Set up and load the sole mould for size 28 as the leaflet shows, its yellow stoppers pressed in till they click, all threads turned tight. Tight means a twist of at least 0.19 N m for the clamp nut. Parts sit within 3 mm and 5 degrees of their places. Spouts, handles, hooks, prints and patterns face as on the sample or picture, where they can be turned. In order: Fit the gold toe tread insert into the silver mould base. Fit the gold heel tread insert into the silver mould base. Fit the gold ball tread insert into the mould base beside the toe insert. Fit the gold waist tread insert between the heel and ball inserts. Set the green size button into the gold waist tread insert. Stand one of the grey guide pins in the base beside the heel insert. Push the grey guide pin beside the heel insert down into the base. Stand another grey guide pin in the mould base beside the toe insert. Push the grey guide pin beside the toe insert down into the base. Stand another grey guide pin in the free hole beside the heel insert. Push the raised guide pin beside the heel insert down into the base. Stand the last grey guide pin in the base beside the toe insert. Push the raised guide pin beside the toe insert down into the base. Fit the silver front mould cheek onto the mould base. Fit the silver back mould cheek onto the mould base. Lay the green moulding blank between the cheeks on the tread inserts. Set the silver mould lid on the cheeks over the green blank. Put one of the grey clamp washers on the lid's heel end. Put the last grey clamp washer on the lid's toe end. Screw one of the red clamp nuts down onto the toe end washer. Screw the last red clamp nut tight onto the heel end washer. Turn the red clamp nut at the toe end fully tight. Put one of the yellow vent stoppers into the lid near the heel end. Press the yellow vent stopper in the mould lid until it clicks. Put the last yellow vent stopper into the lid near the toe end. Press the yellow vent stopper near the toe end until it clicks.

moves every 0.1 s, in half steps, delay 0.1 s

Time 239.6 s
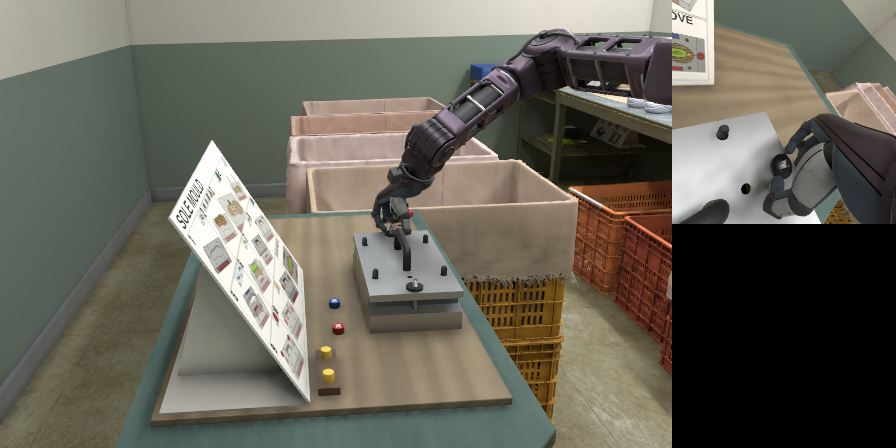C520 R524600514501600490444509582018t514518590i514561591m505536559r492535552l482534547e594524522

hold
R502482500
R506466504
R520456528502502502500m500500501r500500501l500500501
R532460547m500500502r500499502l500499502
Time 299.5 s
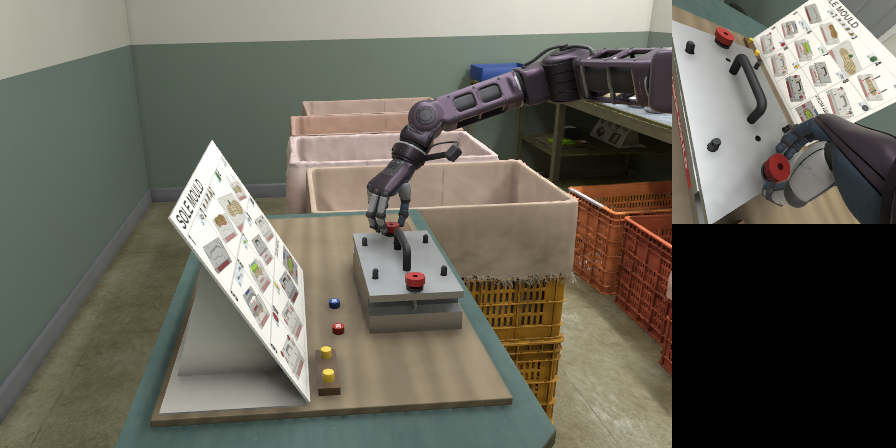C520 R524595514500600500424500435036t512515604i520563605m505564606r492534555l482533550e603531525

R500498498500486500500
hold
hold
hold
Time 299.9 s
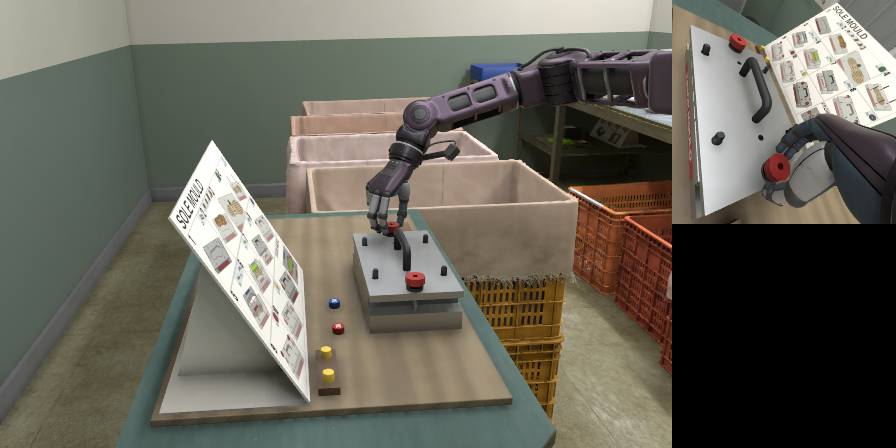C520 R524595515500600500428500430036t512515604i520563605m505564606r492534555l482533550e602532525

Rt500505500i500494500m500494500
R502498496
Rt500505500m500494500
R502498498t500504500i500494500m500494500
Rt500504500i500494500m500496500
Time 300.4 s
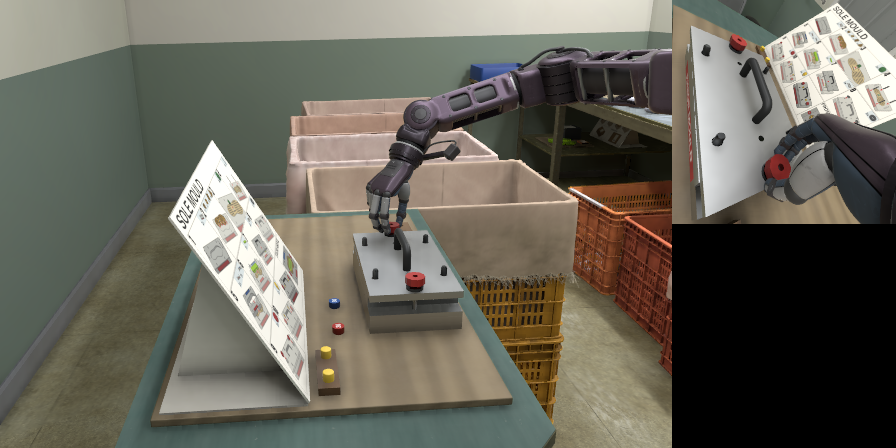C520 R524595514500600500428500430024t512520605i520556606m505557606r492534555l482533550e602532525

Rt500501500i500499500m500498499
Rt501514496i499493497m500493496r500500499l500500499
R502500498500508500500t503528490i498487495m499486494r500500497l500500498
R502500498500518500500t504535484i497482493m499482492l501500498
R502498498500530500500l501500498
R502498498500536500500t505534484i497481493m500482492r500500498l501501498e517482507
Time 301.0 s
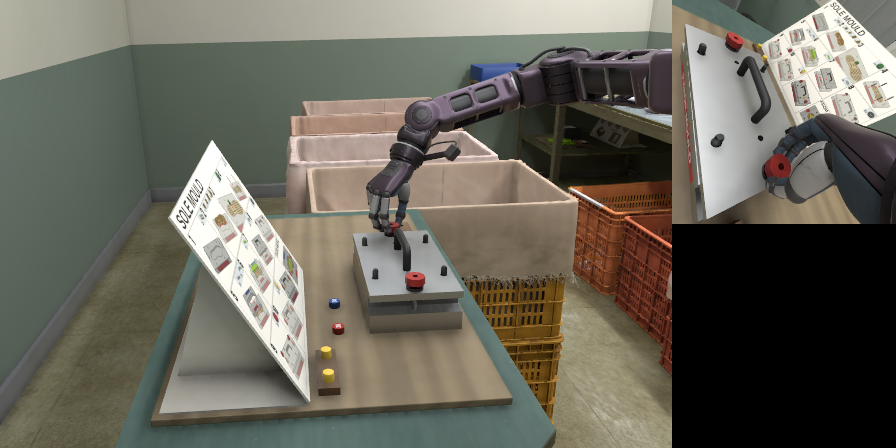C520 R524595514500600500423500436021t511523604i520556605m504556605r492534553l482533548e604531526

R500498498500540500500i498480493r500500498l500500498
R500498500502540500500t508533485r500500498l500500498
R500498500502540500500
R500498500500540500500t511534484i495483493m498481491r500500498l500500498
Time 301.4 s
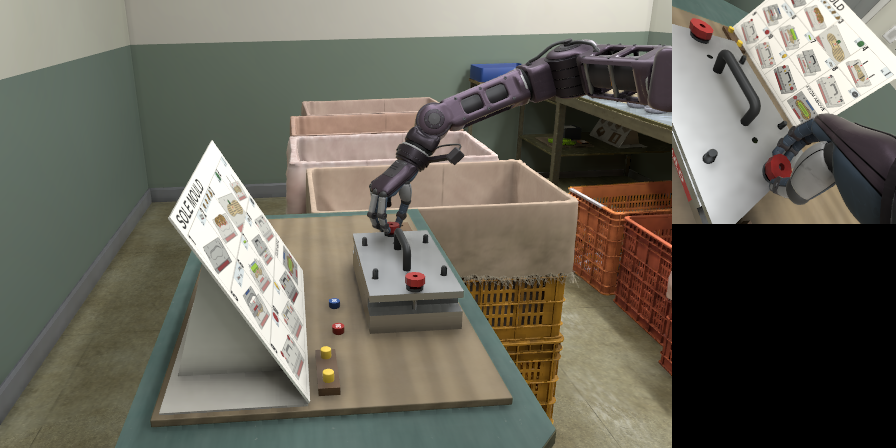C520 R524595514500600501410500457019t507523604i522554605m506556605r492534551l482534545e606527527

R502498500500540500500
R502498500500540500500
R502498500500540500500t512534484i497482493r500501498l500501499
R502498500500540500500
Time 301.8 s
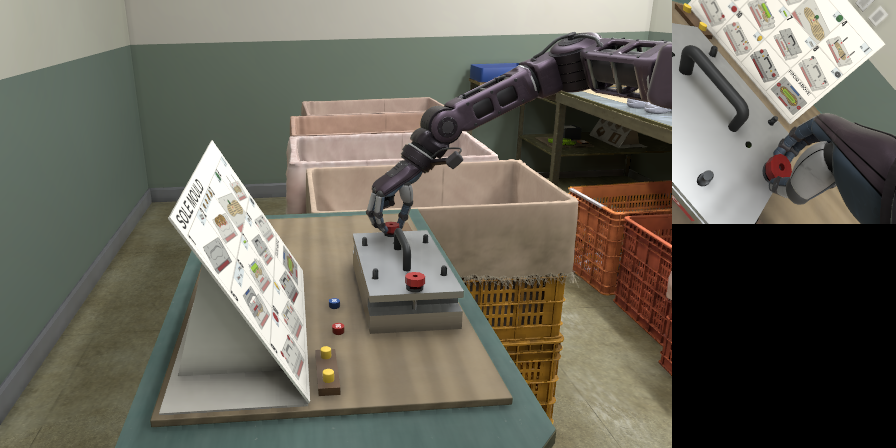C520 R524595514500600500401500484020t508523604i519555605m505556605r492534549l482534544e608525527

R500498500500536500500
R502498500500526500500
R502498500500518500500t512534483r499501499l500501499
R502498500500516500500
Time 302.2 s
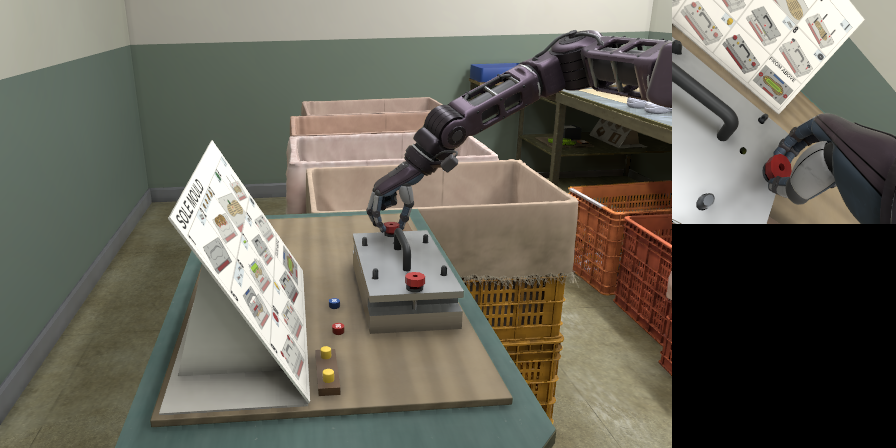C520 R524595514500600500400500501020t509523604i519555605m505556605r492534547l482535543e608525527

R502498498500498500500
hold
hold
hold
